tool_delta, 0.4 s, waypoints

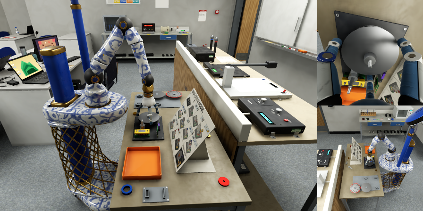R -64 649 1064, 0 100 0, 96 0 -30, 140, tips 0 -80 147, 67 38 148, -67 38 148. Base. Camera 1512, 0 47 88, 100 0 0

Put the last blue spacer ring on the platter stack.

R500500484500500500502t500498500i502501499m498502499 B500500500
